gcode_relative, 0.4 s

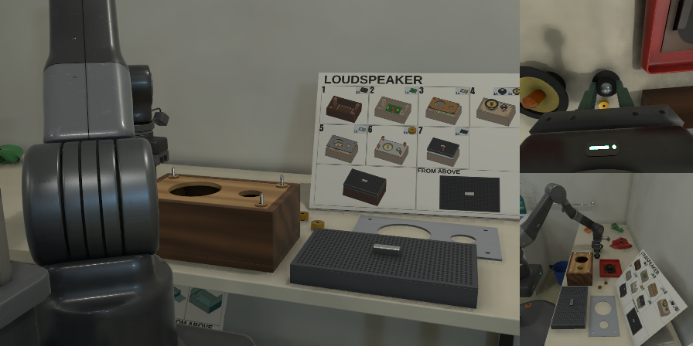R 579 264 38, 0 0 -100, -1 -100 0, 35. Base. Camera -392 -328 381, 91 32 -26, 32 -95 -1

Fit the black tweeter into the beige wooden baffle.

G91 G1 X0.6 Y-0.4 Z0.1 A0.0 B0.0 C0.0 S0.0
